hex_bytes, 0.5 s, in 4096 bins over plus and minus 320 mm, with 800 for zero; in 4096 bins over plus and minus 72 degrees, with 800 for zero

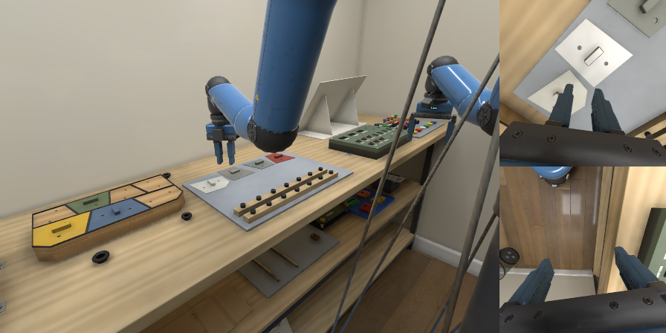R 592 276 834, 0 100 0, -79 0 62, 94. L -97 287 775, -1 100 0, 96 1 -27, 30. Base. Camera 364, -2 38 93, 100 6 0

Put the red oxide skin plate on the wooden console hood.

800800800800800800000B499F68057FF802AAEAD7800800800
